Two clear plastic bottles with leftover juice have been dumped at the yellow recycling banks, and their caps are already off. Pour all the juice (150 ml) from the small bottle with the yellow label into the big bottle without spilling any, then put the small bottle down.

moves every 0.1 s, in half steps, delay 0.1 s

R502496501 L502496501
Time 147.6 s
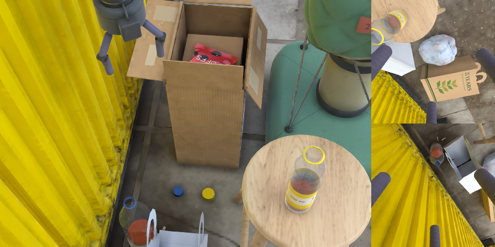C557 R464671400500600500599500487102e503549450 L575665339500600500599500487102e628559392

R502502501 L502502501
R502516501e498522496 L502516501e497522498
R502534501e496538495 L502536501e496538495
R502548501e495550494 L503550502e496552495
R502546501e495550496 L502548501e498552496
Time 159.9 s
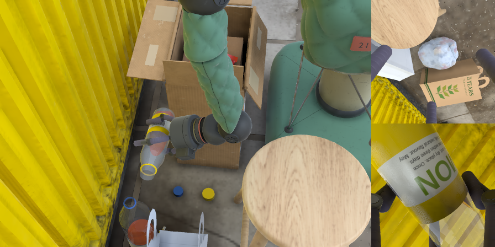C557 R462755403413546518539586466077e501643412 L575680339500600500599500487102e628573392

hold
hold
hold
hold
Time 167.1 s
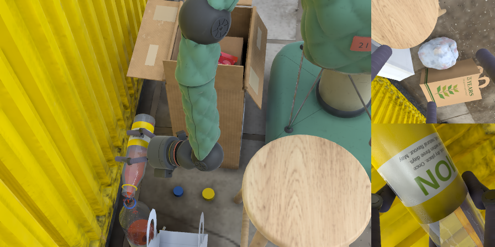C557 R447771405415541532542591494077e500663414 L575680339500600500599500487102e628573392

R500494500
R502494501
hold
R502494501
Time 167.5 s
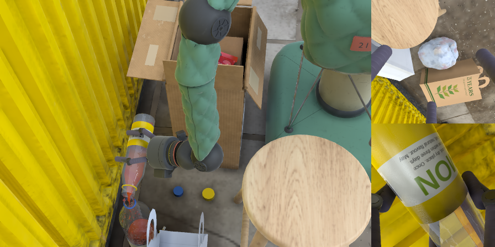C557 R447771405415541532542591495077e500663414 L575680339500600500599500487102e628573392

hold
R502494501503500500500
R502494501
hold
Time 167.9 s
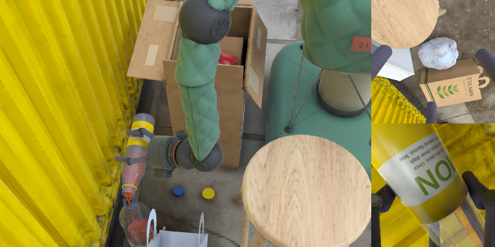C557 R447771405415541533542591496077e500663414 L575680339500600500599500487102e628573392

R500492500
hold
hold
hold
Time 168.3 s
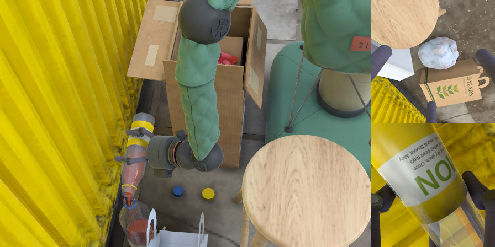C557 R447770405415541533542591496077e500662414 L575680339500600500599500487102e628573392

R502494501503500500500
hold
hold
hold
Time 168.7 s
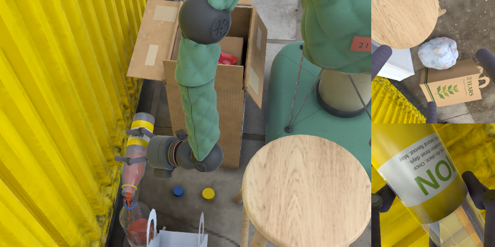C557 R447770405415541534542591497077e500663414 L575680339500600500599500487102e628573392

hold
R501494498
R501494498502500501500
R500492500
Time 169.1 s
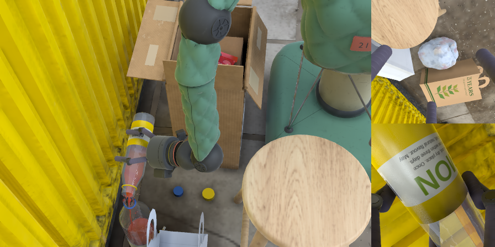C557 R447770405415541534542591497077e500663414 L575680339500600500599500487102e628573392

R502494501503500500500
R500492500
hold
hold
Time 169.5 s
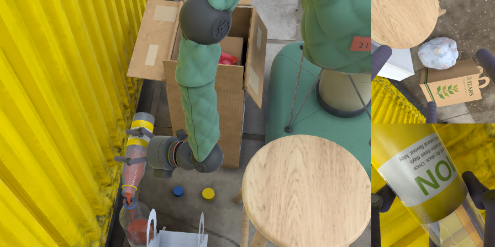C557 R447770405415540534542591498077e500662414 L575680339500600500599500487102e628573392

R502494501
R502494501502500501500
hold
hold
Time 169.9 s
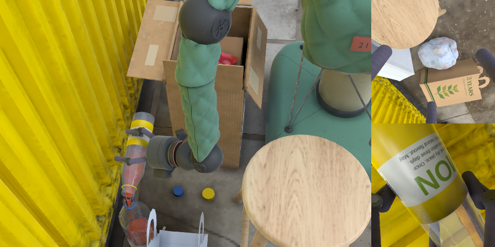C557 R447770405415540534542591499077e501662413 L575680339500600500599500487102e628573392

R500494500
R500492500501500498500
hold
hold
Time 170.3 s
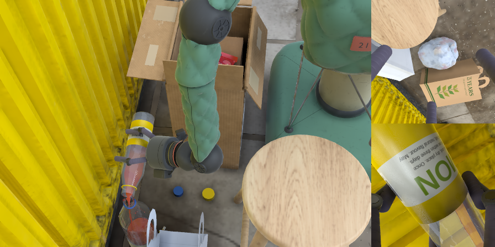C557 R447769405415540535543590500077e500662413 L575680339500600500599500487102e628573392

hold
hold
hold
hold
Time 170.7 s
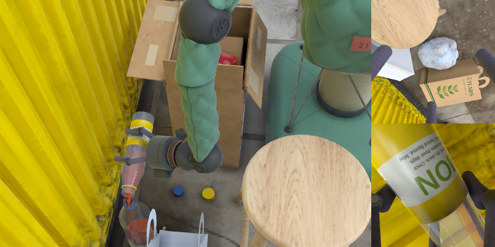C557 R447769405415540535543590500077e500662413 L575680339500600500599500487102e628573392

hold
hold
hold
R502494501502500501500
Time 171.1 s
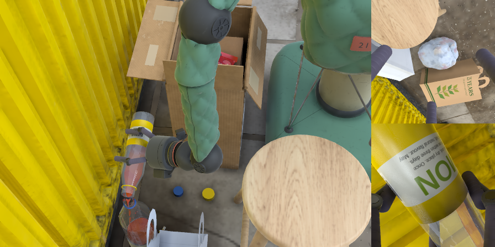C557 R447769405415540535543590500077e500662413 L575680339500600500599500487102e628573392

R503494500503500502500
hold
R503494500503500500500
hold
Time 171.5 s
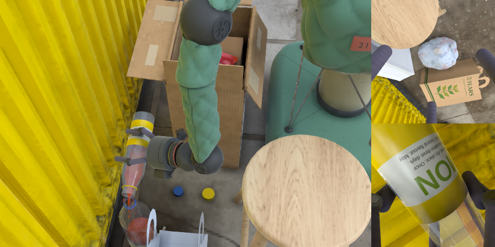C557 R447769405415539535542591501077e501663413 L575680339500600500599500487102e628573392

hold
R500494500502500501500
hold
R500494500
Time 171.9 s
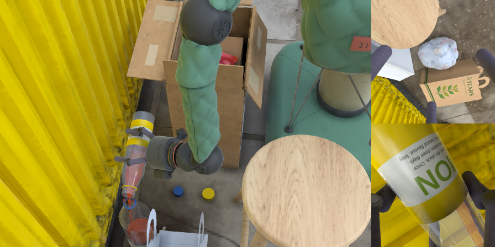C557 R447769405415539536542591502077e501663413 L575680339500600500599500487102e628573392

hold
R502494501501500498500
R502492501
R502492501503500500500
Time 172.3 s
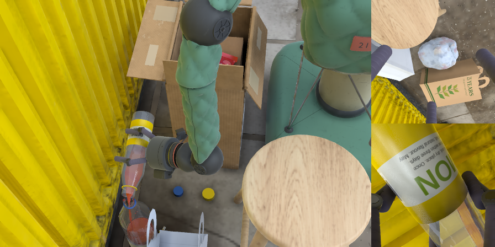C557 R447768405415539536543590503077e501662413 L575680339500600500599500487102e628573392

hold
R501494498
hold
hold
